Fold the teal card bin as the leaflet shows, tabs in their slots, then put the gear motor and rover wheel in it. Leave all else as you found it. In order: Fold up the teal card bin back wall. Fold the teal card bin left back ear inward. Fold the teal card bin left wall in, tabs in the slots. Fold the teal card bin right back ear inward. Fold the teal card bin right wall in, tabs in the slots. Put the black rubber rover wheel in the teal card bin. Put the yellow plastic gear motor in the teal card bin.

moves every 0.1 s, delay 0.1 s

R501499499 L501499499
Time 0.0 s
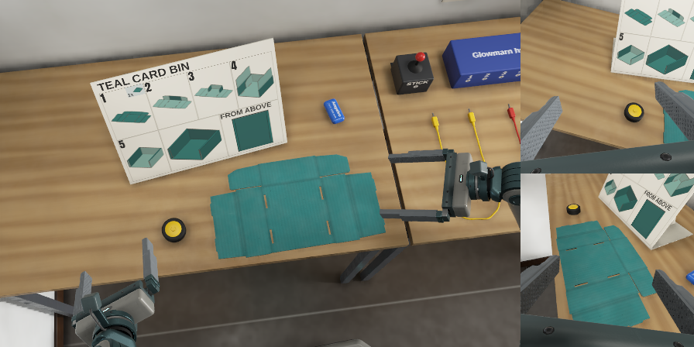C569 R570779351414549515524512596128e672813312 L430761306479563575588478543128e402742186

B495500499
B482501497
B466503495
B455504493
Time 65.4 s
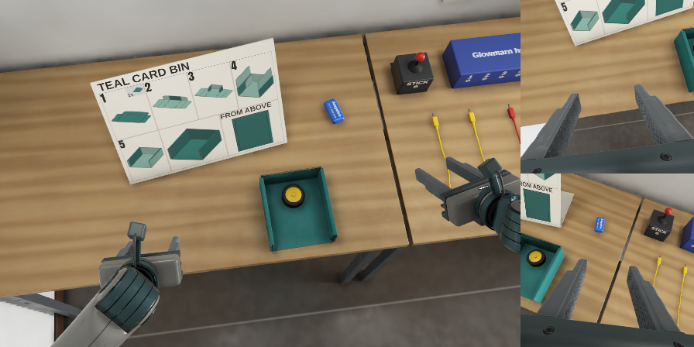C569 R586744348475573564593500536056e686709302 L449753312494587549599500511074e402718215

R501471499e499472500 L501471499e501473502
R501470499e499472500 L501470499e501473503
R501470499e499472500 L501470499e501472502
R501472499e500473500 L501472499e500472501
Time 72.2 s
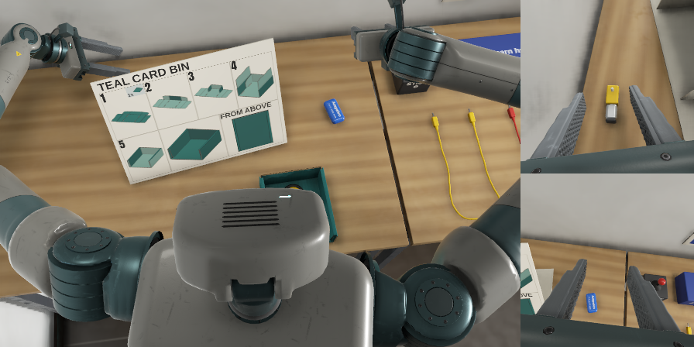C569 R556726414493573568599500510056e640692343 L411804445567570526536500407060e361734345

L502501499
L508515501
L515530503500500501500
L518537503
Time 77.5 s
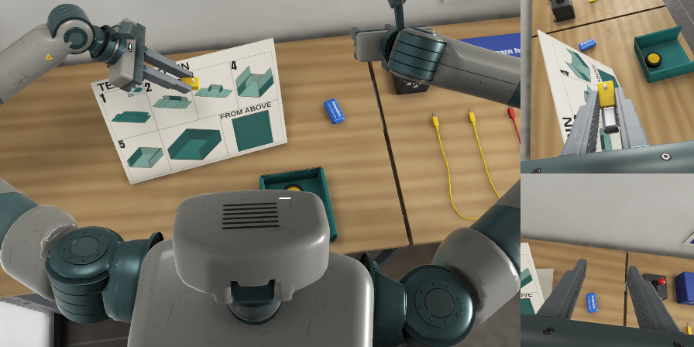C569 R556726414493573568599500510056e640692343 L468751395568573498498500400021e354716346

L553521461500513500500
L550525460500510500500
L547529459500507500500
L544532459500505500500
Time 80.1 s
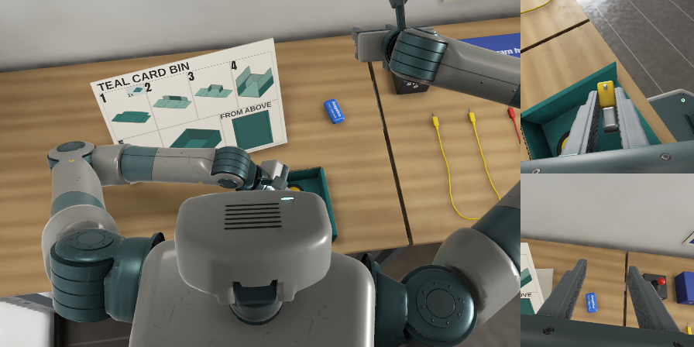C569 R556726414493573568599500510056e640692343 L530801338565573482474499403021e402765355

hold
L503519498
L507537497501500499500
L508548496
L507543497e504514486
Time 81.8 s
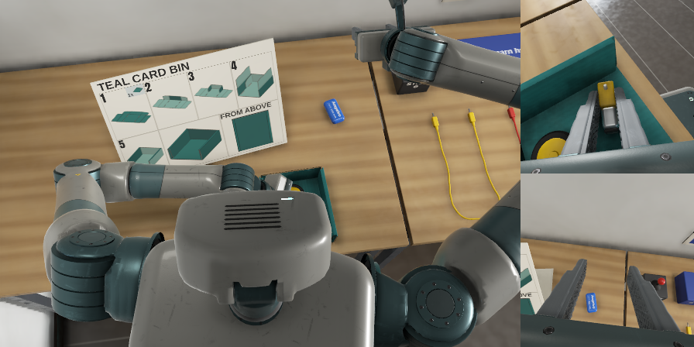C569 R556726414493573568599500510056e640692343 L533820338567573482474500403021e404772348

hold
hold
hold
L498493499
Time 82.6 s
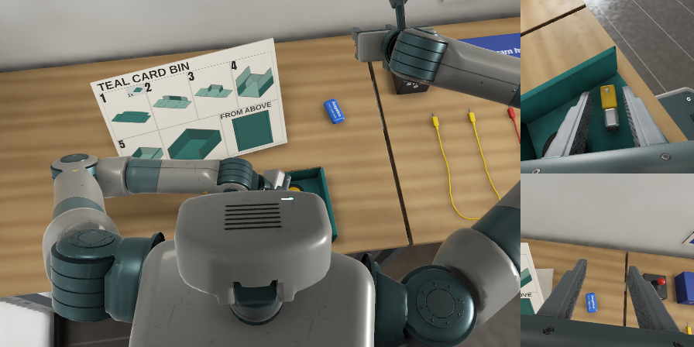C569 R556726414493573568599500510056e640692343 L531812338566573482474500403042e403770350

L470451514500501500500
L461456521500502500500e463458518
L454460526e455452514
L450461529500502500500
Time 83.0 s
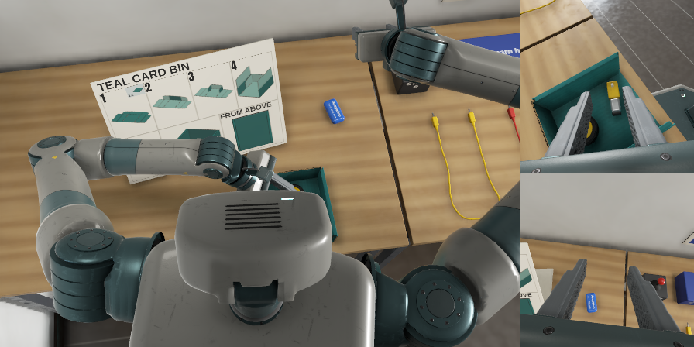C569 R556726414493573568599500510056e640692343 L519794345566573482473500404042e391756357

L448462529500502500500
L454466526
L471478516
L487490507
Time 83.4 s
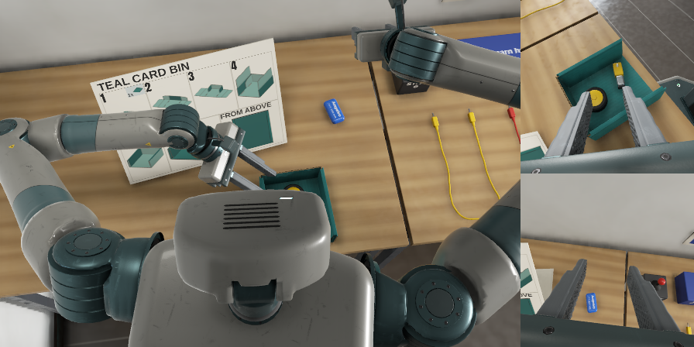C569 R556726414493573568599500510056e640692343 L503782354565573481472501404042e376741356

L498498500499501500500
hold
hold
hold
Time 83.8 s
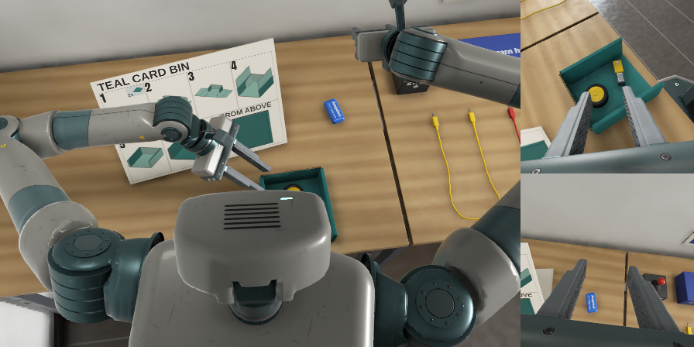C569 R556726414493573568599500510056e640692343 L503782355565573480471500404042e375741356

L499499499
hold
hold
hold
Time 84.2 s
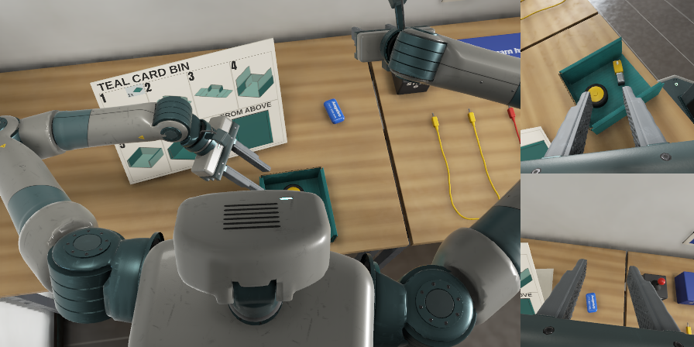C569 R556726414493573568599500510056e640692343 L503782355565573480471500404042e375740356

hold
hold
hold
hold
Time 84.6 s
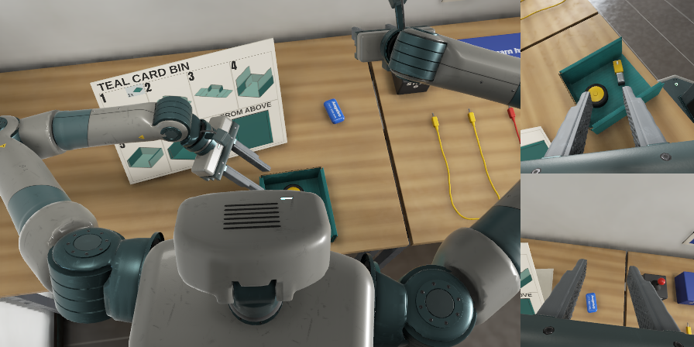C569 R556726414493573568599500510056e640692343 L503782355565573480471500404042e375740356

done
